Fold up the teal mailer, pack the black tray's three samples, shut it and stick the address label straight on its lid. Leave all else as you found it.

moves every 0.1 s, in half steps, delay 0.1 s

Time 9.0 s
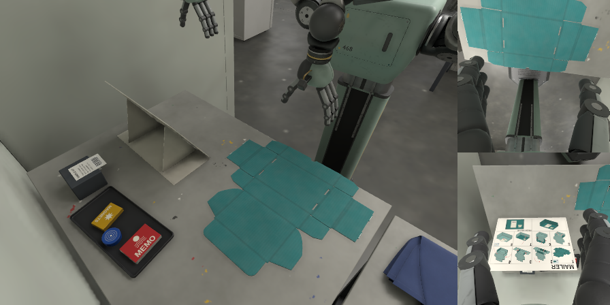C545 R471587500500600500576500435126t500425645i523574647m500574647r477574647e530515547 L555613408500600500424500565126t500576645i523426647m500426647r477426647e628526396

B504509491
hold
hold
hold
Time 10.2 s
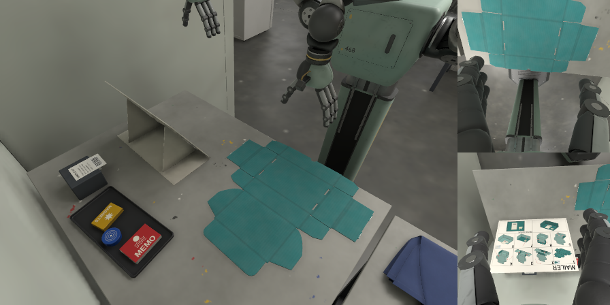C545 R472587501500600500575500434126t500425645i523574647m500574647r477574647e534515545 L554612407500600500425500566126t500576645i523426647m500426647r477426647e628526392

Lt500438510i500530509m500530509r500530509
Lt500409497i500553509m500553509r500553509
Lt500407480i500555506m500555506r500555506
Li500538501m500538501r500538501
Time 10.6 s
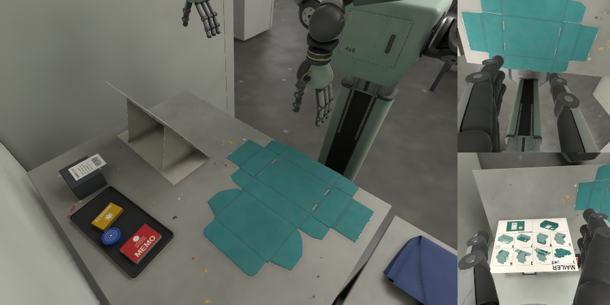C545 R472587501500600500575500434126t500425645i523574647m500574647r477574647e534515545 L554612407500600500425500566040t500517655i523459656m500459656r477459656e628526392

Li500518499m500518499r500518499
Lt500485491i500507499m500510499r500507499
Lt500493495i500509494m500519493r500509494
Lt500504498i500508480m500523479r500508480
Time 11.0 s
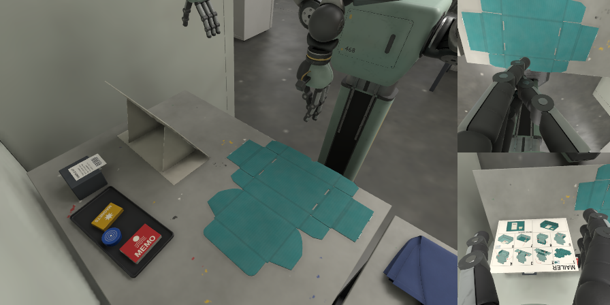C545 R472587501500600500575500434126t500425645i523574647m500574647r477574647e534515545 L554612407500600500425500566000t500481644i523486656m500470658r477486656e628526392

Lt500515500i500506461m500521461r500506461
Lt500516500i500496461m500514456r500496461
Lt500516501i500491474m500514462r500491474
Lt500508500m500508478
